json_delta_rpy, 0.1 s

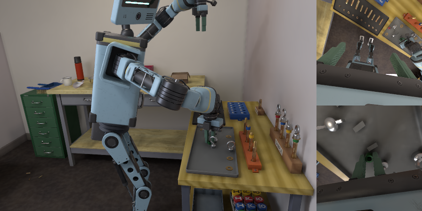R 399 -329 19, 0 0 -100, 76 -65 0, 18. L 453 26 536, 1 0 -100, 0 -100 0, 110. Base. Camera 71 -1334 558, 8 95 -31, 99 -10 -6

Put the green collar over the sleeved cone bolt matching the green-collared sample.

{"right": {"position": {"x": 0.0, "y": 0.0, "z": 11.0}, "grip": 0.12}}
